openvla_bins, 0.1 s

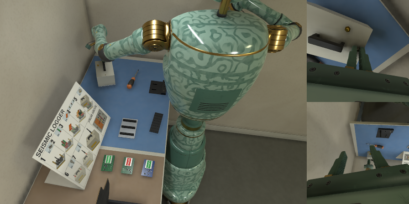R 351 -436 1268, -51 38 77, 1 90 -44, 58. L -332 -278 1464, -6 66 75, -35 -72 60, 8. Base. Camera 1040, 5 -66 -75

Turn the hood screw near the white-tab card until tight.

128 128 128 128 128 128 134 128 128 128 127 152 156 1 128 128 128
